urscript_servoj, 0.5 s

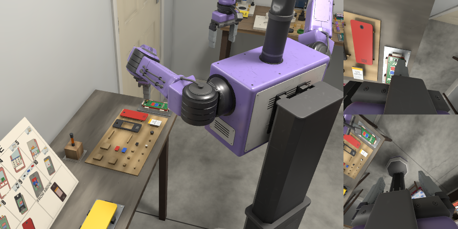R joints 144 42 60 116 97 102 -150, 400 -138 357, 0 0 -100, 0 -100 0, 94. L joints 91 5 55 50 94 76 -124, 619 80 51, 0 0 -100, 64 -77 0, 0. Torso joints 836. Base. Camera -523 771 962, 64 -47 -61, -57 -82 3
servoj([2.5113, 0.7321, 1.0536, 2.0184, 1.6926, 1.7726, -2.6226]) # right
rq_move(0) # right
servoj([1.5937, 0.0947, 0.9529, 0.8711, 1.6389, 1.3337, -2.1567]) # left
rq_move(255) # left
set_torso([0.836])
set_base([0.000, 0.000, 0.0000])

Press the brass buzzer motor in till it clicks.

servoj([1.5580, 0.0803, 0.9517, 0.8377, 1.6364, 1.3151, -2.1594]) # left
set_base([0.000, 0.000, 0.0001])
